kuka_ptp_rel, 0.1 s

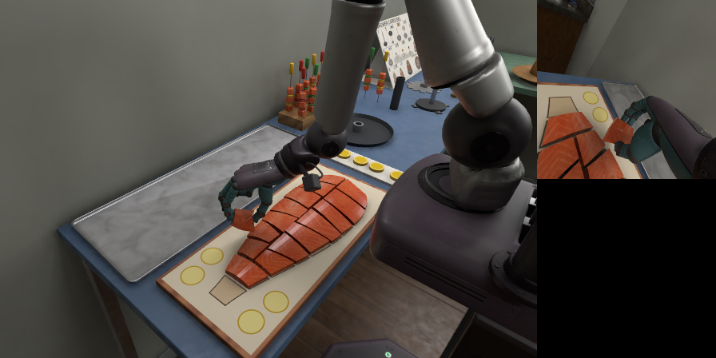R joints -19 36 -3 138 -26 -46 5, 402 181 92, 17 15 -97, 75 62 23, 37, tips 15 20 124, 23 72 125, 6 72 125, -10 41 62, -22 40 56. Torso joints 780. Base. Camera 21 580 571, 51 -64 -57, -77 -63 2

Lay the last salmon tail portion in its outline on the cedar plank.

PTP_REL {A1 -0.53, A2 -0.40, A3 2.07, A4 -2.52, A5 -11.03, A6 4.17, A7 6.03}
GRIP(33.6)
SET_ring({ring_x 0.0, ring_y 0.7, ring_z 1.2})
